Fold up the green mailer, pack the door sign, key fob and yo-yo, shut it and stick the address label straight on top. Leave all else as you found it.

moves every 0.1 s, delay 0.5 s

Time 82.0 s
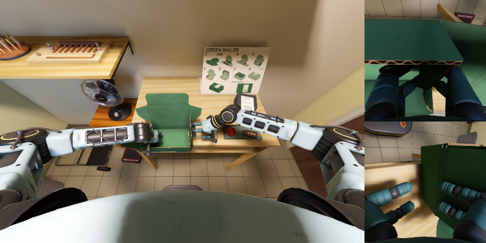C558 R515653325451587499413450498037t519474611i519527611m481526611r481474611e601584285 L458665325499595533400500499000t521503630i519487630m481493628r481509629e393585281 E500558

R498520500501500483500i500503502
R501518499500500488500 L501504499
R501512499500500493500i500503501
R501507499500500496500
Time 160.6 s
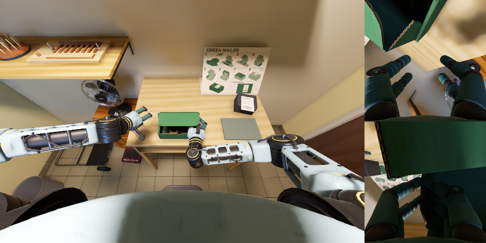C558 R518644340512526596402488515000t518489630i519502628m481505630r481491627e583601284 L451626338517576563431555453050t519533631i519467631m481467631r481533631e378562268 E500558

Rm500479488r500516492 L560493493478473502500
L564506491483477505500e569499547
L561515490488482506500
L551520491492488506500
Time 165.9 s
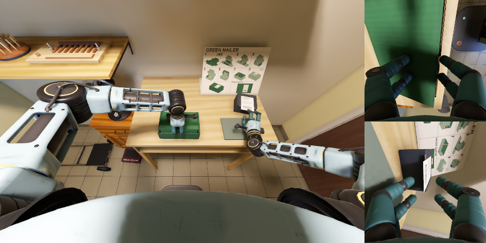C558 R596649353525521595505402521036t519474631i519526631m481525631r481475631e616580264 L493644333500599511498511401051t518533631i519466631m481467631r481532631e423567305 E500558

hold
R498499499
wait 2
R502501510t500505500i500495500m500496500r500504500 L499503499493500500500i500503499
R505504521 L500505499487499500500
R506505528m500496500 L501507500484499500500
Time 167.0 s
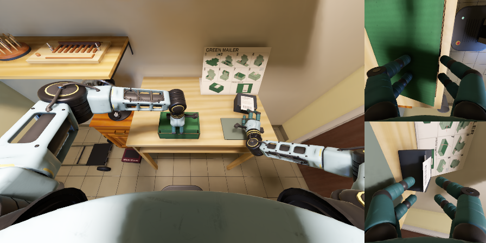C558 R596650356525521595505402520030t519477631i519523631m481523631r481477631e615581266 L493645333500600506498506400049t518533631i519468631m481467632r481533631e424568306 E500558

R501500505t500505500i500496500m500496500r500504500 L499506497495500499500
R500496501t500505500i500496500m500496500 Li500499501
R499492499t500505500i500496500m500496500r500504500 L499501498
R498487497t500505500i500496500m500496500r500504500 L499495498500500500500
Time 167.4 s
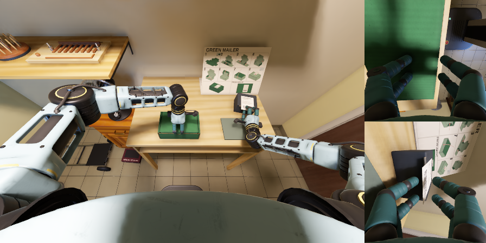C558 R598651364525521595505402520020t519483631i519519631m481519631r481482631e613583269 L494647332499600491499491400048t518533631i519469631m481467631r481533631e428571305 E500558

R498483495t500505500i500496500m500496500 L499489498502500500500
R497478492t500505500i500496500m500496500r500504500 L499480498505500500500m500500501
R495474488t500504500i500501500m500502500r500504500 L498474499506501500500
R488475483501498500500t500503500 L498473501506500500500
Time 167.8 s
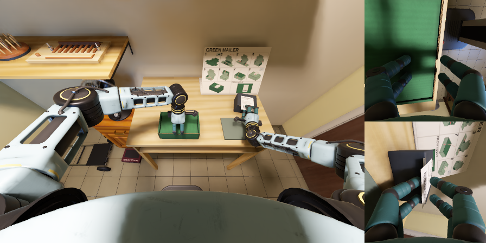C558 R599651366525521595505402521010t519489631i519514631m481514631r481485631e612583269 L494648332500599487499487401050t518533631i519468631m481467631r481533631e428572305 E500558

R478478479501495500500r500504500 L497475504505500500500m500499500
R458482475500489500500i500502500r500504500e507490492 L495478511504500500500e497486502
R439485471500484499500e504494495 L494480518503500500500
R424488469500483500500t500502499i500497499m500498499r500501499e499501502 L492481526503500500500
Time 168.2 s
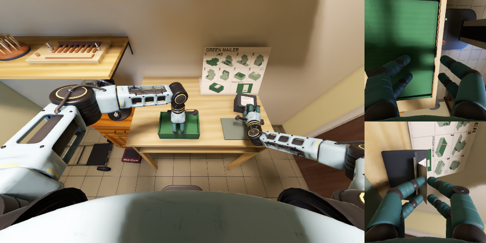C558 R598645364525522594505402521000t519494631i519511631m481511631r481490631e615579266 L494643332500600491499491400050t518533631i519467631m481468631r481533631e426569305 E500558

R415491467501484500500t500507497i500490496m500490497r500508496e493510508 L490482531503500500500
R413495466501489500500t500511494i500483492m500483493r500514492e485520516 L488483537503500500500
R414498466t500511494i500482492m500483492r500516492e477530522 L487485540
R414500465t500504498i500491497m500494498r500505498e468538526 L489488534502500500500
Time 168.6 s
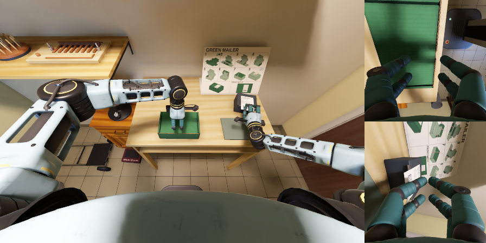C558 R587638356516522596503402521001t519496631i519513631m481514631r481494631e618575263 L493635335500600496499496400050t518533631i519467631m481467631r481533631e424565306 E500558

R415501465t500499500i500498499m500501500r500499500e459543527 L492492524
R416501468i500499499r500498500e451544526
R418501472r500499500e445543523
R423502479e443538520
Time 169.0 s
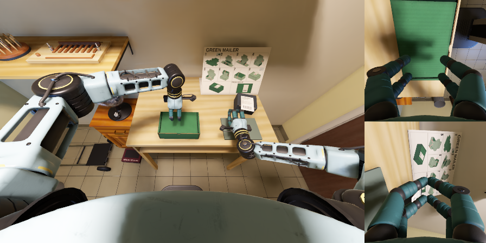C558 R559636346502521598500402521000t519499630i519510630m481509629r481497629e615581267 L490630347500600499499499400050t518533631i519467631m481467631r481533631e426562307 E500558

R429502487r500501500e443532517
R436503493e445526513
R442504497i500497500m500499500e448520510
R450505499t500502500
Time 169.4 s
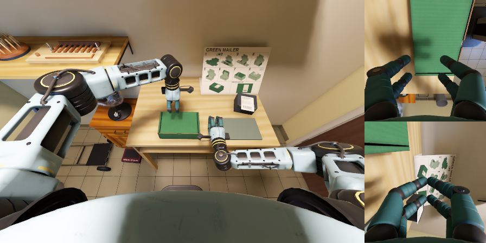C558 R532637335502521598500402521000t519497630i519511630m481510629r481495629e600595275 L488628353500600500499500400050t518533631i519467631m481467631r481533631e428561307 E500558

R459504500r500501500
R473503499
Rt500502499i500497499
hold
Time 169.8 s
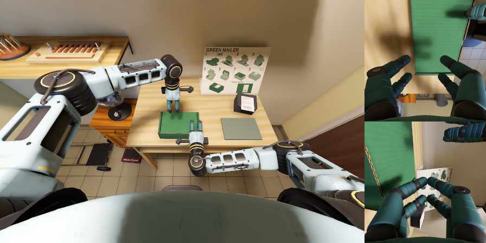C558 R510638333502521598500402521000t519497630i519511630m481510629r481495629e582605280 L488628353500600500499500400050t518533631i519467631m481467631r481533631e428561307 E500558

hold
hold
hold
hold
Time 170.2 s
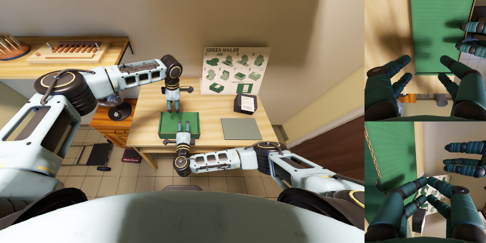C558 R500639333502521598500402521000t519497631i519511630m481510630r481496630e572608280 L488628353500600500499500400050t518533631i519467631m481467631r481533631e428561307 E500558

hold
R501501499
hold
hold
hold
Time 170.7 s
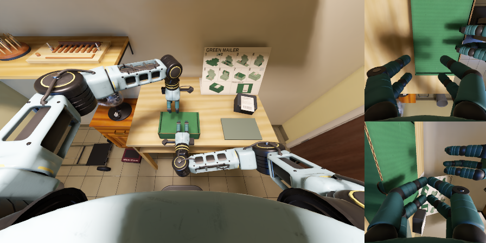C558 R499640333502521598500402521000t519497630i519511630m481510630r481496630e572608281 L488628353500600500499500400050t518533631i519467631m481467631r481533631e428561307 E500558

hold
R520496498t500500499i500498499m500499500r500499500
R541493496t500492501i500504500m500505501r500492501e539488498
R559492495t500483501i500510500m500511501r500484501e554481494
R567494495t500481501i500512501m500513501r500483501e559476490 L501499499
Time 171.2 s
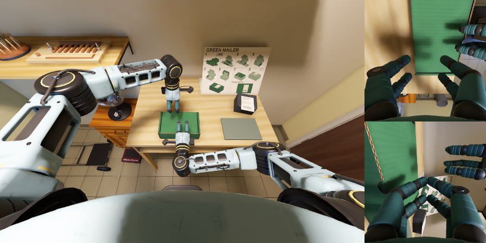C558 R499640333502521598500402521000t519497630i519511630m481510630r481496630e572608280 L488628353500600500499500400050t518533631i519467631m481467631r481533631e428561307 E500558

R573496496500502500500e560472484
R579499497500503500500e560468478
R587501501500506500500m500502500e558464473
R594504505501508500500e554461469
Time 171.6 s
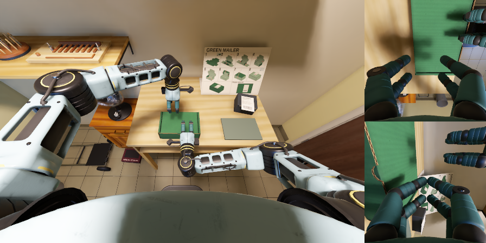C558 R510638332501521598500402521007t519491631i519513630m481514630r481490630e582605280 L488628353500600500499500400050t518533631i519467631m481467631r481533631e428561307 E500558

R599506510501510500500e547460468
R600507513501511499500e538462469
R597508517500512499500e529466474
R591509520500511500500e520472480
